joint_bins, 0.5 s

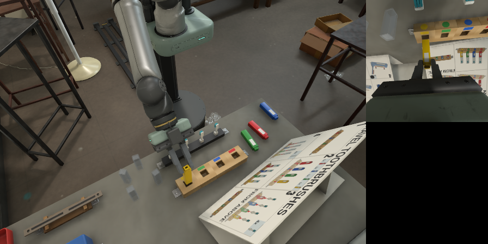R joints 49 56 32 73 1 17 -40, 747 -328 120, 71 0 -71, 0 100 0, 21. Torso joints 498. Camera 1018 -453 688, -56 27 -78, 50 87 -6

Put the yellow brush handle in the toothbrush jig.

129 130 129 129 127 125 127 0 128
